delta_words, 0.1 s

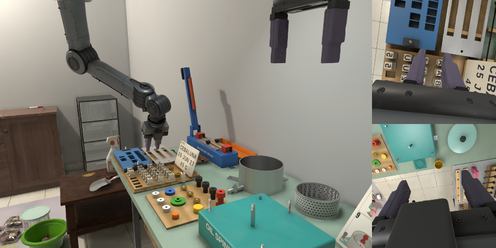R 190 -4 452, 0 100 0, 43 0 -90, 94. L -145 338 1049, -21 86 46, 91 0 42, 30. Base. Camera 455, 0 23 97, 100 2 0

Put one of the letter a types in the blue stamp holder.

R right 0 L right 17 down 28 away 4 tipaway 0 close 3 B500500500
